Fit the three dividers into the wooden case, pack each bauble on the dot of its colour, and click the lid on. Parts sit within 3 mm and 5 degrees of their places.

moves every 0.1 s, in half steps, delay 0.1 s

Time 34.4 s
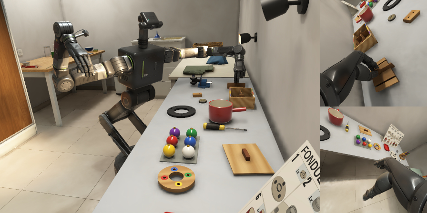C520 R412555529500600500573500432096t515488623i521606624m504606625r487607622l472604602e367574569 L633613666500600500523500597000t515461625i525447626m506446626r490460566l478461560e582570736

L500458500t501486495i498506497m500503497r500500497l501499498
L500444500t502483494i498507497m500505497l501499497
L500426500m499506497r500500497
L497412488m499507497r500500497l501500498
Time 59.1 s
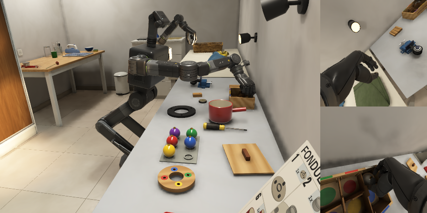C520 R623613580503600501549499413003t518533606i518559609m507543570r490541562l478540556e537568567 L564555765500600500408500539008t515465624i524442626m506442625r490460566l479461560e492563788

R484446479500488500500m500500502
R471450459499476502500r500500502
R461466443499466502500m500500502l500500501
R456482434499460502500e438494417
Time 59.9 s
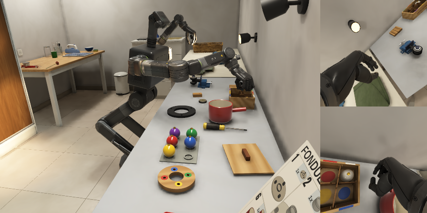C520 R612602564501600501576499435001t518535606i518559608m507543574r490540566l478539560e522564545 L564555765500600500408500539008t515465624i524442626m506442625r490460566l479461560e492563788

R445498435499458502500
R442500436499460502500
R440498435500460500500
R439500437500460500500e417502460
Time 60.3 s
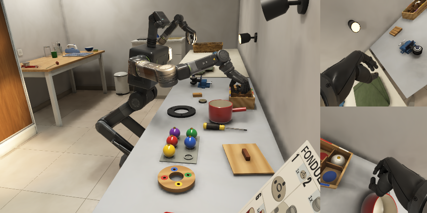C520 R602601552500600500591500458001t518535606i518559608m507543574r490540566l478539560e506566534 L564555765500600500408500539008t515465624i524442626m506442625r490460566l479461560e492563788

R436498435500458500500
R433498436500458500500
R428500438502458501500
R428500438502458501500
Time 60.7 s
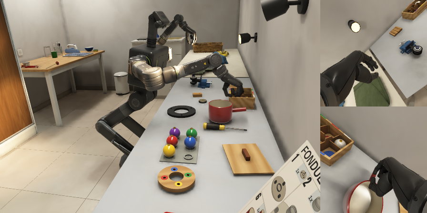C520 R590601540500600500599500484001t518535606i518559608m507543574r490540566l478539560e490567527 L564555765500600500408500539008t515465624i524442626m506442625r490460566l479461560e492563788

R425500439500460500500
R424498441500460500500
R422500442499460502500
R420500441499458502500
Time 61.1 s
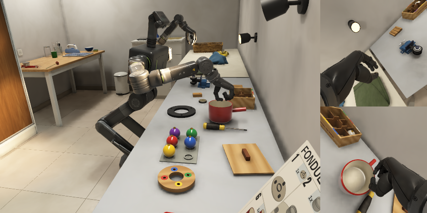C520 R575601528500600500599500511001t518535606i518559608m507543574r490540566l478539560e476569524 L564555765500600500408500539008t515465624i524442626m506442625r490460566l479461560e492563788

R415500441500458500500
R414498443500458500500
R410500443500458500500
R409500445499458502500e462490501
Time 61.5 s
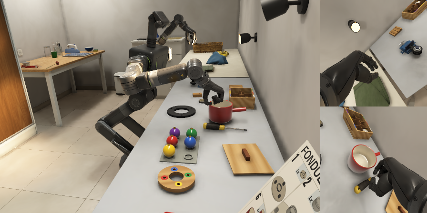C520 R557601516500600500591500541001t518535606i518559608m507543574r490540566l478539560e463569523 L564555765500600500408500539008t515465624i524442626m506442625r490460566l479461560e492563788

R406500446499458502500
R404498447500458500500
R401500447502458501500
R401500447499460502500
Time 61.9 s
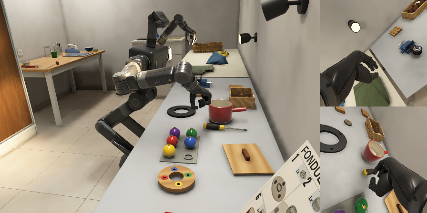C520 R541601507501600500578500562001t518535606i518559608m507543574r490540566l478539560e458568523 L564555765500600500408500539008t515465624i524442626m506442625r490460566l479461560e492563788

R403500448499460502500
R408500451499462502500
R422500460499468502500
R440498468499476502500
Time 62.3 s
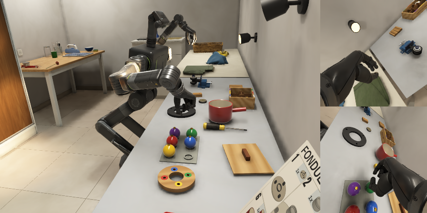C520 R519601496501600500557499582001t518535606i518559608m507543574r490540566l478539560e454567524 L563555765500600500408500539008t515465624i524442626m506442625r490460566l479461560e492563788

R466498483499486502500
hold
hold
hold
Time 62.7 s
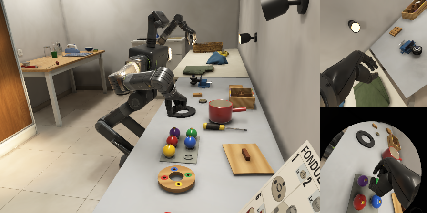C520 R513601493500600500550500587001t518535606i518559608m507543574r490540566l478539560e454567524 L563555765500600500408500539008t515465624i524442626m506442625r490460566l479461560e492563788

hold
hold
R504500500
R506500501
hold
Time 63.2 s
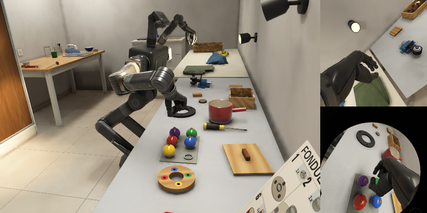C520 R513601493500600500550500587001t518535606i518559608m507543574r490540566l478539560e454567524 L563555765500600500408500539008t515465624i524442626m506442625r490460566l479461560e492563788

hold
hold
R502524501t500495500i499505500
R504544502t500494500
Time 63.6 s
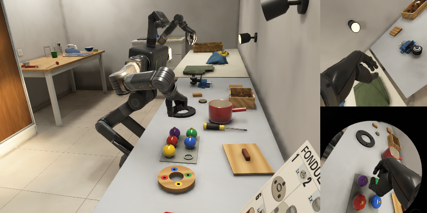C520 R514603493500600500550500587003t518534606i518561608m507543574r490540566l478539560e454568524 L563555765500600500408500539008t515465624i524442626m506442625r490460566l479461560e492563788

R502548501
R503536499
R501536498
R502542501
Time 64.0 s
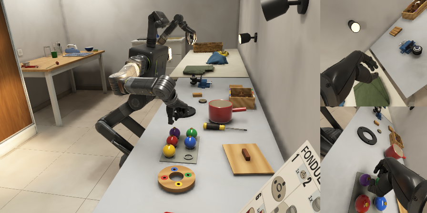C520 R514610493500600500550500587009t518529606i518564608m507543574r490540566l478539560e454569524 L563555765500600500408500539008t515465624i524442626m506442625r490460566l479461560e492563788

R502538501
R500526500
R500512500
hold
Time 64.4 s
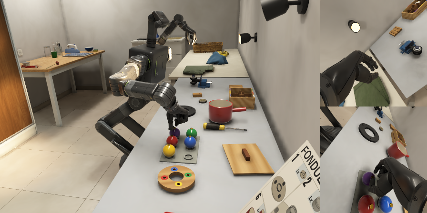C520 R514617493500600500550500587009t518529606i518564608m507543574r490540566l478539560e453571524 L563555765500600500408500539008t515465624i524442626m506442625r490460566l479461560e492563788

R502500501
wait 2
Rt500505500i501495500
hold
Ri501495500
Rt500502500i500495500
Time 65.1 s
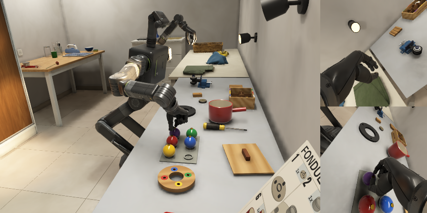C520 R514617493500600500550500587004t518533606i518561608m507543574r490540566l478539560e453571524 L563555765500600500408500539008t515465624i524442626m506442625r490460566l479461560e492563788

Ri500495500
Rt500502500i500495500
Rt500498500i500499500
Rt500501498i500498498m500500499l500500499
